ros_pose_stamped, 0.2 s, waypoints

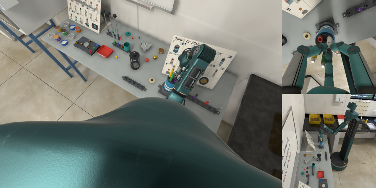R 537 -114 1083, 1 1 -100, -94 -34 -1, 7, tips 0 -12 151, 11 6 151, -9 5 151. Base. Head 15 67. Camera 84 15 1689, 39 10 -92, 25 -97 0
pose: {position: {x: 0.5365, y: -0.1142, z: 1.0830}, orientation: {x: -0.819, y: 0.573, z: -0.001, w: 0.008}}
gripper: {position: 0.0070}
thumb: {thumb_x: 0.0000, thumb_y: -0.0122, thumb_z: 0.1512}
index: {index_x: 0.0109, index_y: 0.0063, index_z: 0.1508}
middle: {middle_x: -0.0092, middle_y: 0.0053, middle_z: 0.1512}
base: {forward: 0.0000, left: 0.0000, turn_left: 0.000}
head: {pan: 0.254, tilt: 1.163}

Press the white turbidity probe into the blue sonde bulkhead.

pose: {position: {x: 0.5361, y: -0.1143, z: 1.0771}, orientation: {x: -0.819, y: 0.573, z: 0.003, w: 0.005}}
gripper: {position: 0.0176}
thumb: {thumb_x: 0.0000, thumb_y: 0.0106, thumb_z: 0.1373}
index: {index_x: -0.0170, index_y: -0.0106, index_z: 0.1290}
middle: {middle_x: 0.0186, middle_y: -0.0106, middle_z: 0.1295}
